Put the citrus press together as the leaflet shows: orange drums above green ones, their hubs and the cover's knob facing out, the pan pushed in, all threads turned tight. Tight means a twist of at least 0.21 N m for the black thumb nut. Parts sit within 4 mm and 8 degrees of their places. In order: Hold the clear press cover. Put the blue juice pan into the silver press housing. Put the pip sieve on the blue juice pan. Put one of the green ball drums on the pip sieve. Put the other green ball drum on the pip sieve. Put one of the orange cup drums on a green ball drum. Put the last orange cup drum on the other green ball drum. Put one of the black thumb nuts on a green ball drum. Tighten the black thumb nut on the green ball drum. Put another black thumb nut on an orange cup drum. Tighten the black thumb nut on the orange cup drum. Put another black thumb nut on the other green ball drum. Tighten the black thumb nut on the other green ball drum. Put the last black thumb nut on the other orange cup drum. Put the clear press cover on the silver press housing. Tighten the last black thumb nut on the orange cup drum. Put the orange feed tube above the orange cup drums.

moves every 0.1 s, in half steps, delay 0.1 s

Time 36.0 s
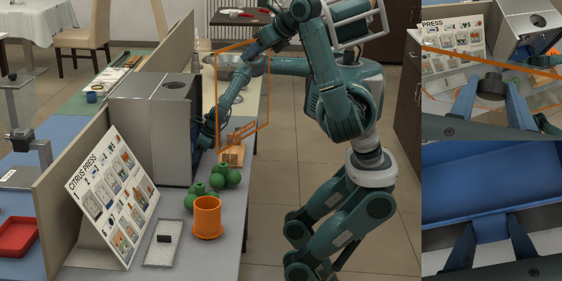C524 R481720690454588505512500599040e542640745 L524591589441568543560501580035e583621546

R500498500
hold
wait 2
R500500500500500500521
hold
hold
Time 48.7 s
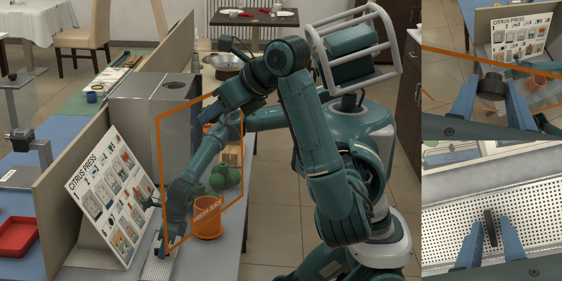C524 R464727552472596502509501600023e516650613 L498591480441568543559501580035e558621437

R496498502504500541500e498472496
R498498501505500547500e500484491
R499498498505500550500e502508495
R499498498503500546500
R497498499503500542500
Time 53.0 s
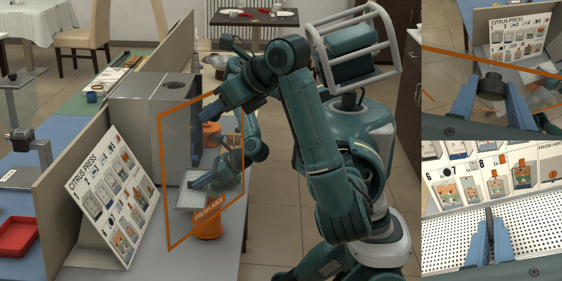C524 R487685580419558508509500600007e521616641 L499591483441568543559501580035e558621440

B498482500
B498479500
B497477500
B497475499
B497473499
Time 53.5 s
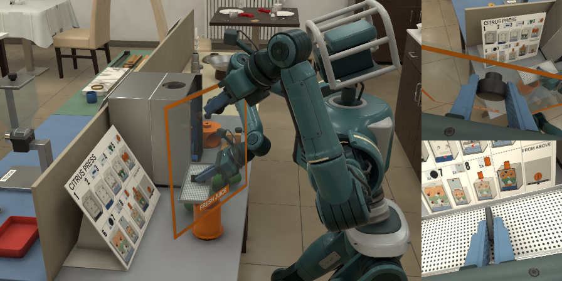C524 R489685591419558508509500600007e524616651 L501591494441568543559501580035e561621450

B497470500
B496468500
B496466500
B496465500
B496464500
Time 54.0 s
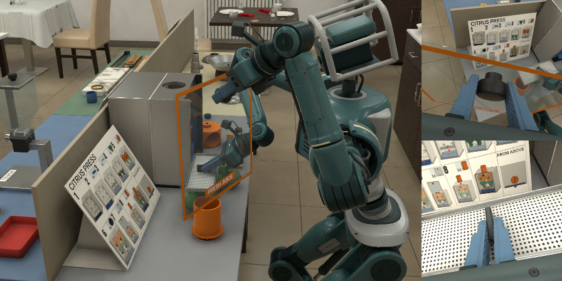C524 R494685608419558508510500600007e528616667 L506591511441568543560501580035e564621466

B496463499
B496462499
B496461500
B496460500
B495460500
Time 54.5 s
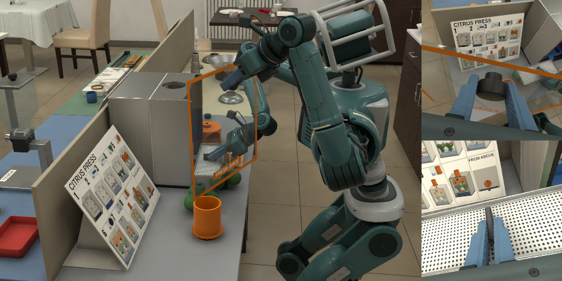C524 R498685628419558508510500600007e533616687 L510591531441568543560501580035e569621486

B495461500
B496462500
B496462499
B496462499
B496463500
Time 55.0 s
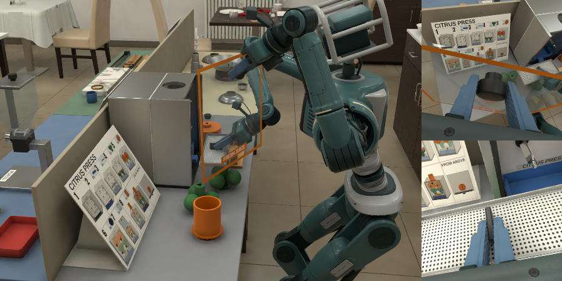C524 R503685649419558508510500600007e538616708 L515591552441568543560501580035e574621507

B496465500
B496466500
B496468500
B497471500
B497473500
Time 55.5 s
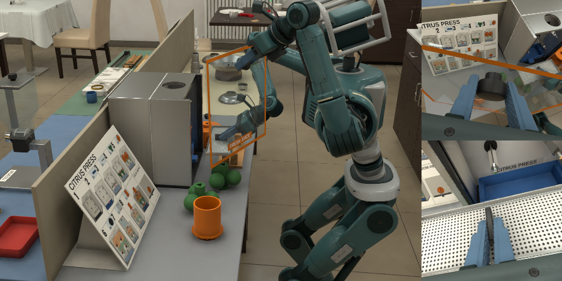C524 R508685668419558508510500600007e543616727 L520591570441568543560501580035e578621526

B497475500
B497477499
B498479499
B498482500
B498485500
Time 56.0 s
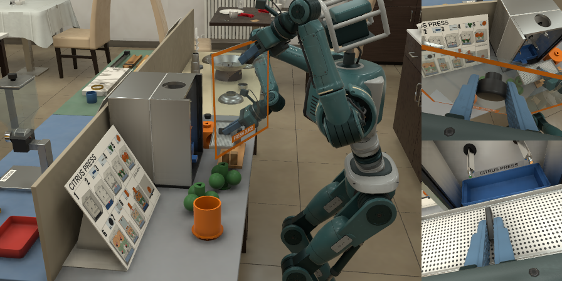C524 R511685680419558508510500599007e546616740 L523591583441568543560501580035e581621539

B499488500
B499491500
B499494500
hold
hold
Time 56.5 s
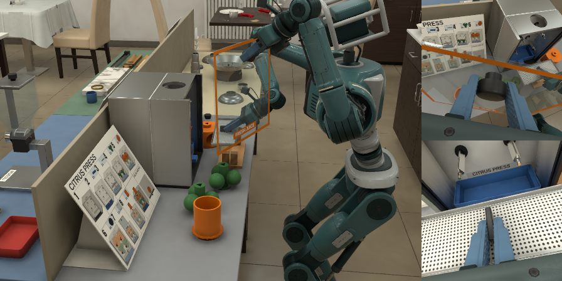C524 R512685685419558508510500599007e547616746 L524591588441568543560501580035e583621545

hold
R488514502
R472530504501500502500
R462546505
R458554507500502500500
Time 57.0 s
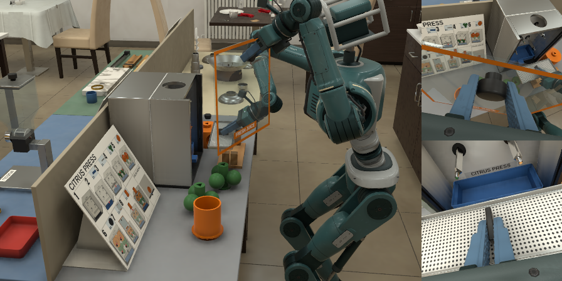C524 R508690686418557508510500599007e546619746 L524591588441568543560501580035e583621545

R465540508
R475522505e496510497
R481508503
R488502502
R494500501
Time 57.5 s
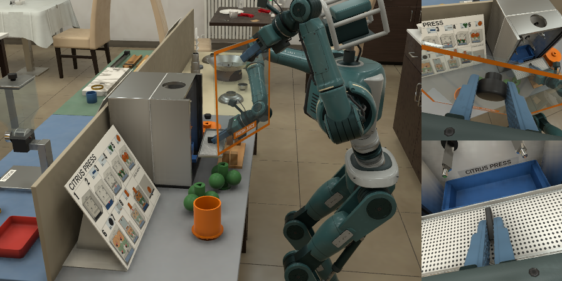C524 R500697687419557509511500599007e545625745 L524591588441568543560501580035e583621545

hold
R500498500
hold
R498500501502502499500
R487504505500502500500
R474510507499502503500
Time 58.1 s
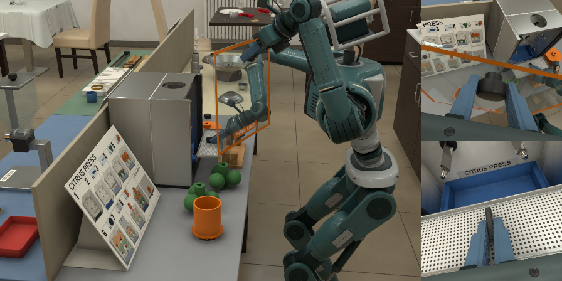C524 R499698687419558510512499599007e545625745 L524591588441568543560501580035e583621545

R460520511499502503500
R448526510499502503500
R446528509e495522496
R448528508e495520491
R447520507e496516493
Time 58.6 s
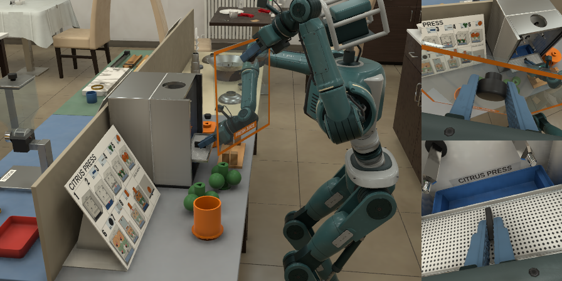C524 R486704689418556511513501599007e544630745 L524591588441568543560501580035e583621545

R445512508e497514495
R442508507498500496500e498512496
R444508506497500495500e498512496
R452504504496500493500e498510496
R460504502493500492500e499504494
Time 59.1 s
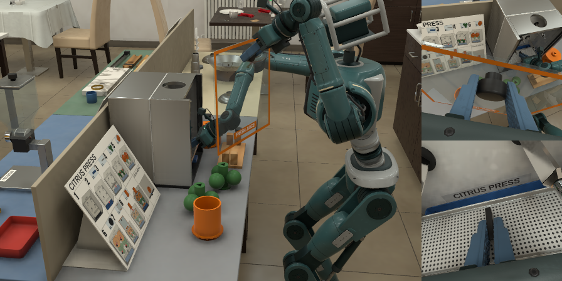C524 R471708691420559510514502599007e543634743 L524591588441568543560501580035e583621545

R470502500493500492500e499502494
R480502502497500495500e499506498
R489506501e499508498
R496514502
R499512503
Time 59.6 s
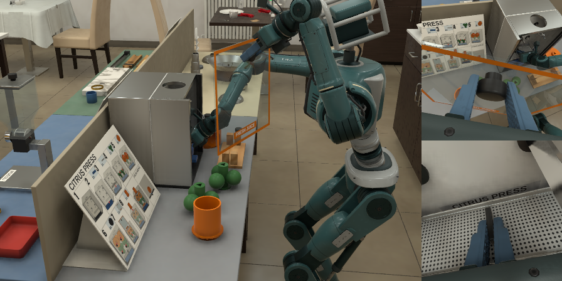C524 R465709691423563508514504599007e542636742 L524591588441568543560501580035e583621545

R499506503
R497502506
R496500509
R495500507
R499502503501500502500
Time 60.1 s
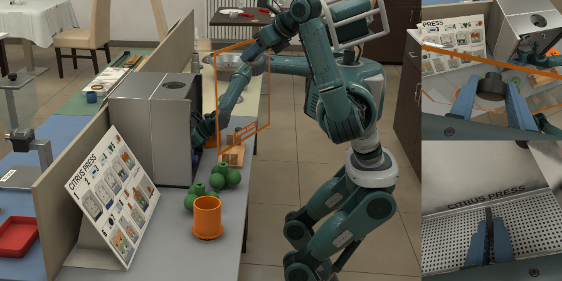C524 R464711692423563508514504599007e542637742 L524591588441568543560501580035e583621545

R501506502504500507500
R502510499506500511500
R502510499505500509500
R502508499504500507500
R504508498
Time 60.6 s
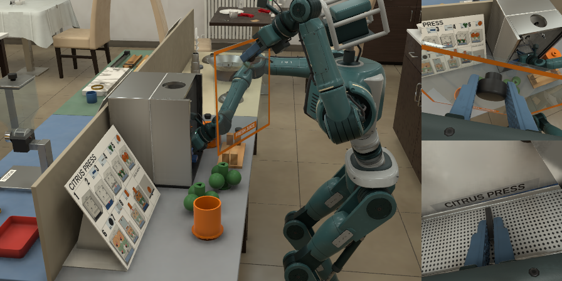C524 R464713692419558510513501599007e542640741 L524591588441568543560501580035e583621545

R502506499
hold
hold
R500500500500500500500
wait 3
R500500500500500500521
hold
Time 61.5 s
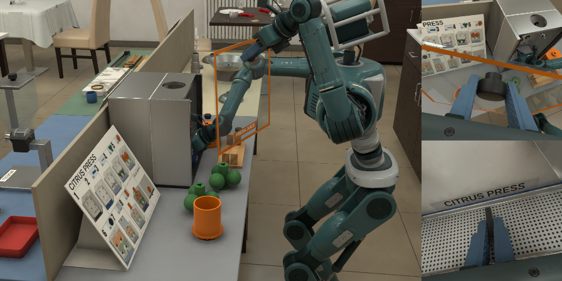C524 R464713692418556511513500599009e542641741 L524591588441568543560501580035e583621545

hold
hold
R504498500
R518494499
R533486498
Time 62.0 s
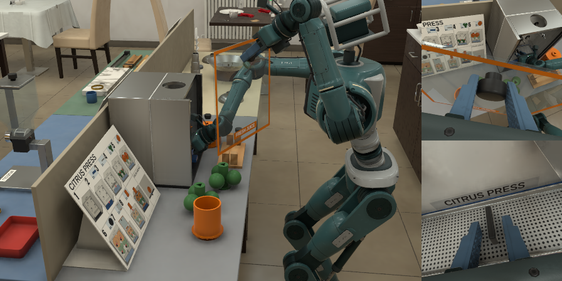C524 R465713692418556511513500599028e542641741 L524591588441568543560501580035e583621545

R547476495
R562470493e505464513
R579470491
R584470490
R577474490
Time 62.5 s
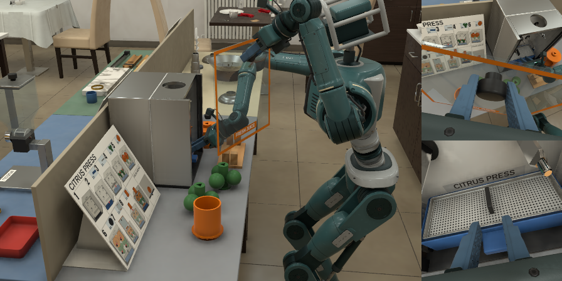C524 R482706691418556511513500599028e543634745 L524591588441568544560501580035e583621545

R563480490
R547486495e502486495
R530490497
R515496499
R504498500
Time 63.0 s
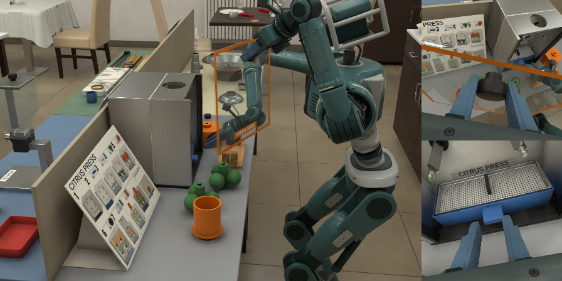C524 R495702689418556511513500599028e544629746 L524591588441568543560501580035e583621545

hold
hold
R507496496503498494529
R516490491507494484500
R526480481511486471500
R532474471517480461500
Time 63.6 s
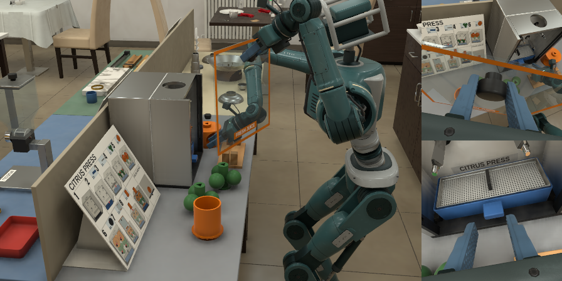C524 R498701688423563511510495599043e544627746 L524591588441568543560501580035e583621545

R532472459517476456500
R530476451514476456500
R526482447513474457500
R524488444511470457500
R520496441508470457500
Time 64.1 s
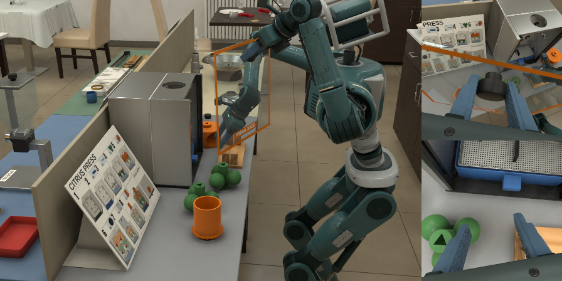C524 R506694675452587507482482597057e546619742 L524591588441568543560501580035e583621545

R515504439506470458500
R511514441505468459500
R509522445502466458500
R508524457500472466500
R507524471497478474500
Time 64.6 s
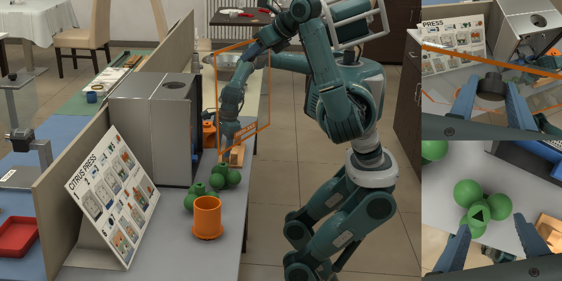C524 R509697659488599502449492586057e543627729 L524591588441568543560501580035e583621545

R505520484498484483500
R502516495499492489500
R502508499500496496500
hold
R500500500
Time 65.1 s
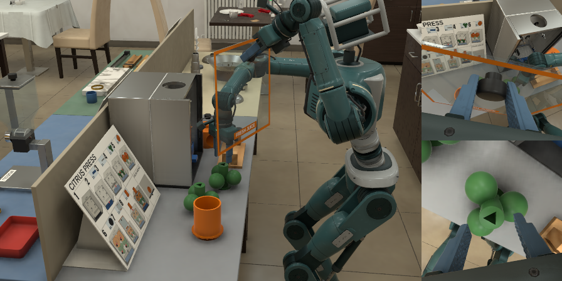C524 R510701656500600500440500580057e542634724 L524591588441568543560501580035e583621545

hold
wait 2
R501510502
R501520502500498500500
R501528502
R501532502500498500500
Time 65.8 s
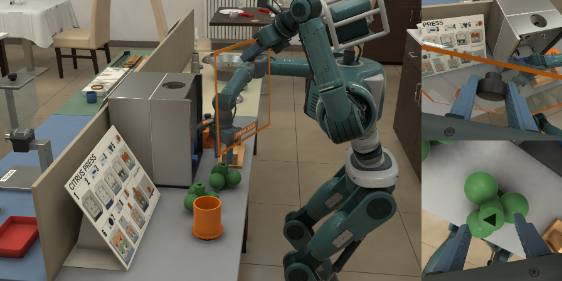C524 R510703656500600500440500580057e542635724 L524591588441568543560501580035e583621545

R501530502
R500526500
R500518500
R500512500
R500506500
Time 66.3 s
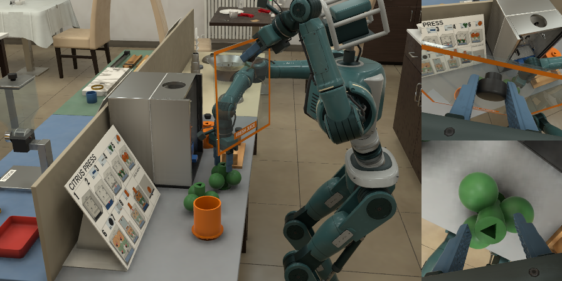C524 R510711656500600500439500579057e541639723 L524591588441568543560501580035e583621545

hold
hold
R500500500498500501460
R500500500498500501460
R501500502500500500460
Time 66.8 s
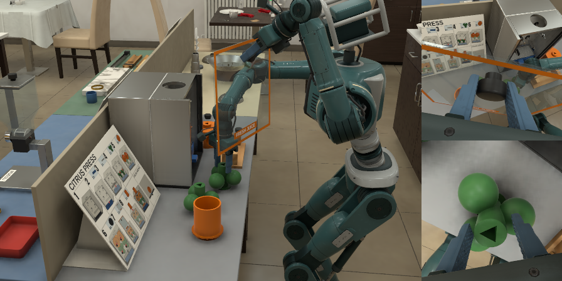C524 R510712656500600499439500579048e541639723 L524591588441568543560501580035e583621545

R503500501500500500460
R500500500500500500464
R500500500
R500498500501500502500
R498494501502500512500
R495486503503500526500
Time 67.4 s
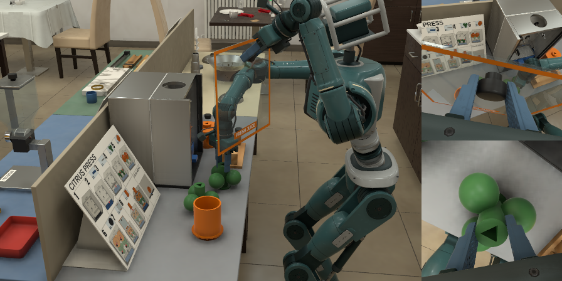C524 R510712656499600500439500579036e541639724 L524591588441568543560501580035e583621545

R493478508506500540500
R492474511506500549500
R493472513506500552500
R493472516506500552500
R494472517508500552500
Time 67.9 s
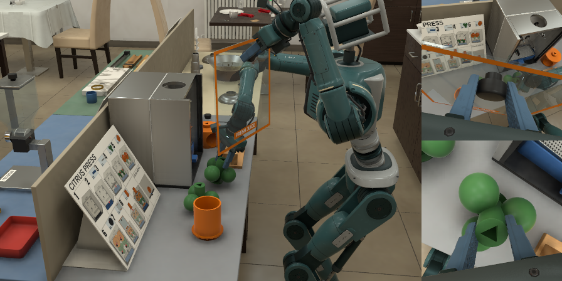C524 R508707659462593504444473579036e543628725 L524591588441568544560501580035e583621545

R494472519508500552500e513460470
R494472519507500553500e510476469
R494474522507500553500e501506481
R494474522508500555500e492532490
R494474522507502553500e493534483
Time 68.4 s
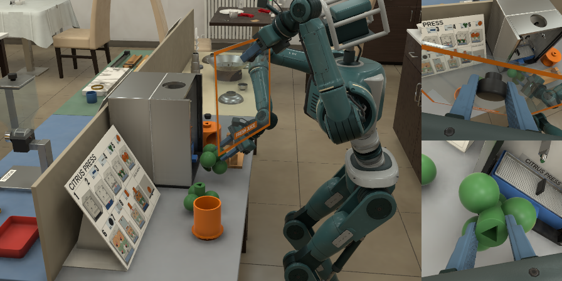C524 R506700664422562510465444575036e545621720 L524591588441568543560501580035e583621545

R494474522507502553500
R494476522507500553500
R493480520506500549500
R491486516504500541500
R490490510505500529500
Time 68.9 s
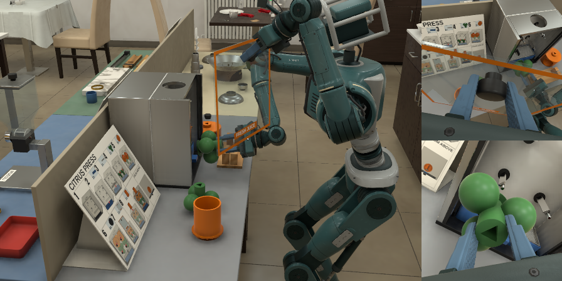C524 R504693670402517512497430572036e545628712 L524591588441568543560501580035e583621545

R489494506503500519500
R495498503501500511500
hold
hold
hold
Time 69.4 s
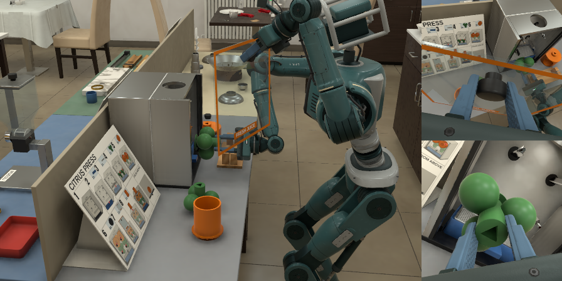C524 R502692671401501512508429570036e545631708 L524591588441568543560501580035e583621545

R496496500
R491496500501500502500
R489496501
R489498501501500502500
R488496502
R489496501
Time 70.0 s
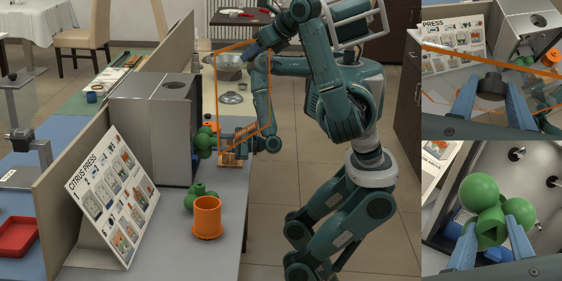C524 R500692671401500512508429570036e545631709 L524591588441568543560501580035e583621545

R490496503501500502500e497502511
R489498501e496504514
R489498501e496504514
R489496501e497502511
R489496501501498502500e498500508
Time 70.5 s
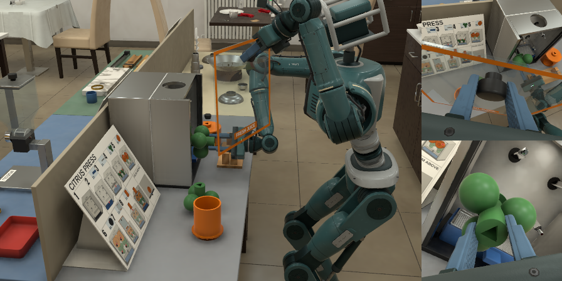C524 R497691672401500512508429570036e544632711 L524591588441568543560501580035e583621545

R489498501e498500505
R489500501
R489500501
R489498501
R490498503
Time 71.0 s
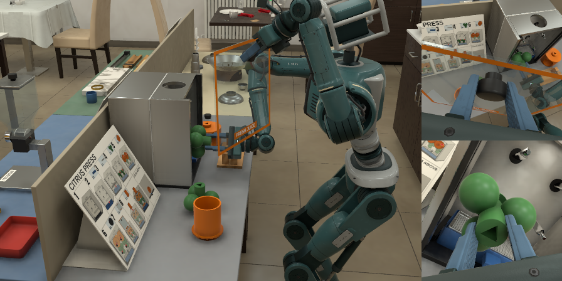C524 R494691672401500511508428569036e544632713 L524591588441568543560501580035e583621545

R490498503
R489498501
R489498501
R490498503
R490498503
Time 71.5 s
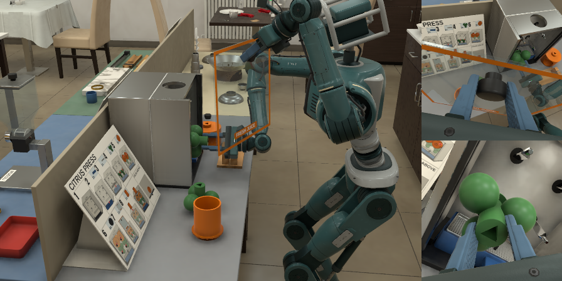C524 R491691672401500511508429569036e544632713 L524591588441568543560501580035e583621545

R490498503
hold
R500498500
hold
hold
R500498500
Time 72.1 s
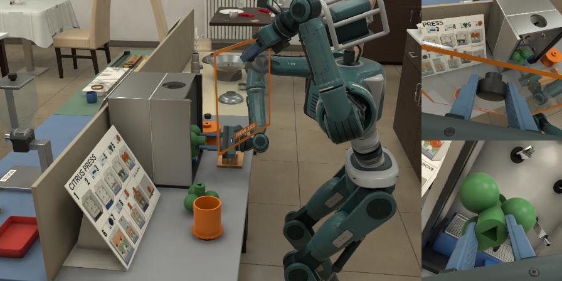C524 R489691673401500511508428569036e544632714 L524591588441568543560501580035e583621545

R498498501
R488498502
R472498504
R455496506e494514519
R443496509e492522527
R439496509e496514514
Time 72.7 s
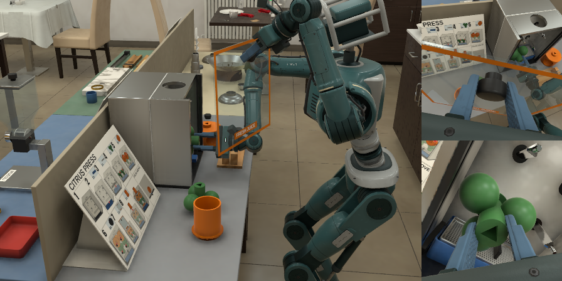C524 R481691673401501511507429570036e543633716 L524591588441568543560501580035e583621545

R440496508e499508503
R452496508e500508496
R467494507
R484494504
hold
